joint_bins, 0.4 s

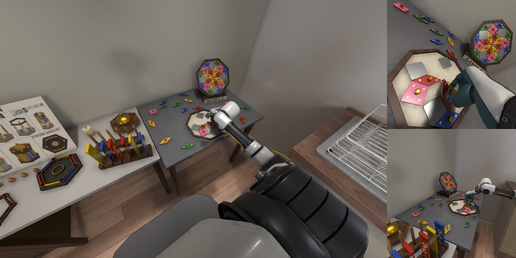R joints 3 43 101 26 -64 28, 472 -471 835, 3 -1 -100, 95 -30 3, 1, tips 15 36 124, 16 59 125, 7 45 62, -11 43 55, -22 42 50. Torso joints 337. Base. Camera 77 -48 1433, 53 -37 -76, -55 -84 2

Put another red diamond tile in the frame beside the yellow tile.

129 122 126 118 125 135 0 128 128 128 128 128 128 128 128 128 128 128 128 128 128 128 128 128 128 128
